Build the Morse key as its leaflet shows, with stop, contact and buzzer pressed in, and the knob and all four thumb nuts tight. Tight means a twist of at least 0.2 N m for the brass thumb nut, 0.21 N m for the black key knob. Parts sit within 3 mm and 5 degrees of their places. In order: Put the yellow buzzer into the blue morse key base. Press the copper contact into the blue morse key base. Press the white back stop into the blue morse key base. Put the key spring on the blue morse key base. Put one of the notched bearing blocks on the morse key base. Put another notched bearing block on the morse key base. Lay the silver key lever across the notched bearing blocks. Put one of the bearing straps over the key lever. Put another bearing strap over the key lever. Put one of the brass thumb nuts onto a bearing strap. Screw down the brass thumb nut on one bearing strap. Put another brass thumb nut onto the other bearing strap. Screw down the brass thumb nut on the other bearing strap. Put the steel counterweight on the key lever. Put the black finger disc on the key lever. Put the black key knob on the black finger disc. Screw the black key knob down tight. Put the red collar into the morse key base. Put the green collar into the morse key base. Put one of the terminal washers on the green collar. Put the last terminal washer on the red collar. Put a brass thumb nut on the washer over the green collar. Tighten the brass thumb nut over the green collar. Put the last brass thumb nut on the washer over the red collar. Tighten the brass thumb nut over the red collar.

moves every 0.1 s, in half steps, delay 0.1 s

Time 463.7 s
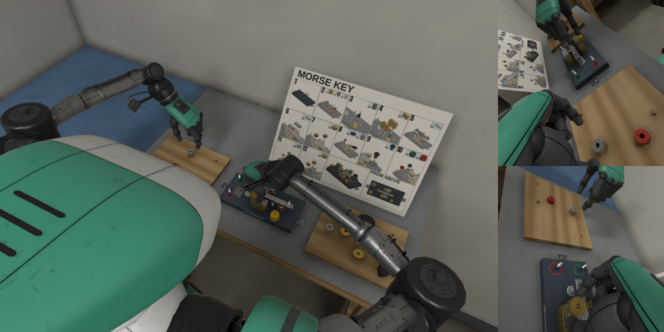C550 R505696388500600500455500589017t512525624i518570625m507544570r490541563l479540557e571646302 L456695435500600500412500548032t515485624i515421626m506456574r490460566l479461559e386636386

Rt485507500i513493500
Rt491508500i509492500
Rt499509499i502492499
Rt506510499i496491498
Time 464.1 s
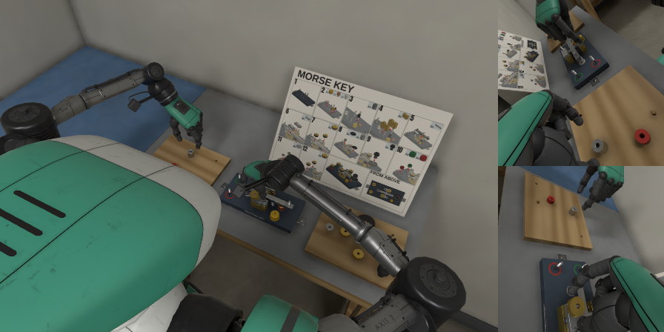C550 R505696388500600500455500589004t499534624i531562625m507544570r490541563l479540557e571646302 L456695435500600500412500548032t515485624i515421626m506456574r490460566l479461559e386636386

Rt508510499i494490497
Rt509506500i496494499
Ri496495499
Rt509505499i495495498
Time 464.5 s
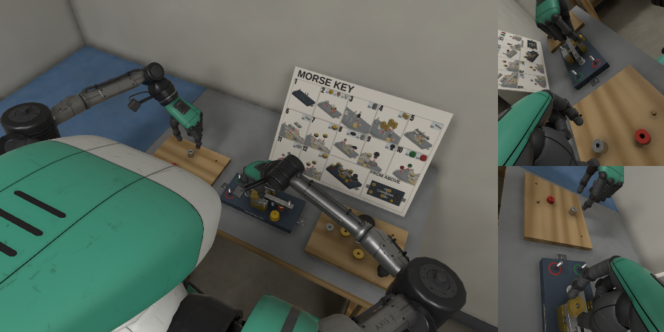C550 R505696388500600500455500589001t502535625i528560625m507544570r490541563l479540557e571646302 L456695435500600500412500548032t515485624i515421626m506456574r490460566l479461559e386636386

Rt510505498i494495497
Rt511506498i494495497
Rt511507498i494494497
Rt511508498i495493498
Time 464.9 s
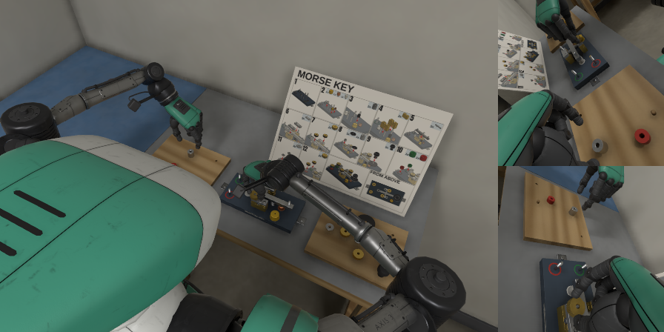C550 R505696388500600500455500589007t508531625i521564625m507544570r490541563l479540557e571646302 L456695435500600500412500548032t515485624i515421626m506456574r490460566l479461559e386636386

Rt510509497i495492497
Ri497492498
R499500498t503498500i497502500
Rt501496500i499505500
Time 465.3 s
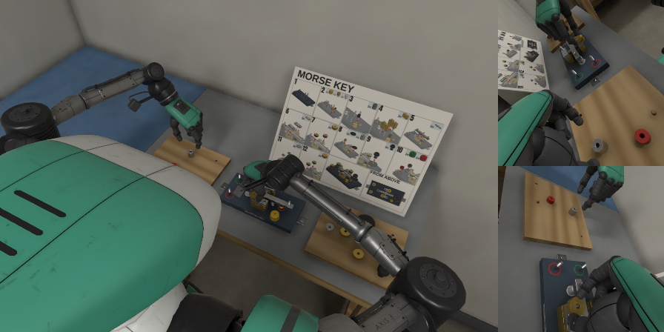C550 R505696388500600500455500589010t514530624i515566625m507544570r490541563l479540557e571646302 L456695435500600500412500548032t515485624i515421626m506456574r490460566l479461559e386636386

Rt500495500i500505500
Rt495497500i505502500
Rt489501500i511498500
Rt486506500i514494500
